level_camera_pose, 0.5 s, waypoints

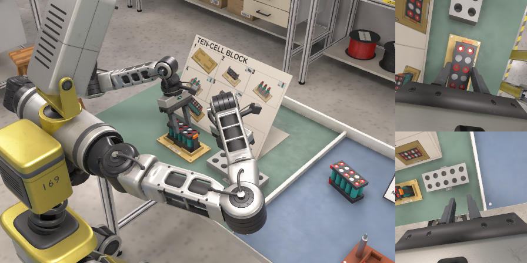R 109 822 934, 21 95 22, 71 0 -70, 27. L -53 913 1185, 22 95 -22, -70 0 -72, 46. Base. Camera 996, 0 62 78, 100 0 0
R527706484521595522571500430027 L487728546522595478430500428046 B500500500

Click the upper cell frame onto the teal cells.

R527706484523595522571500429027 L487731546522595478430500428036
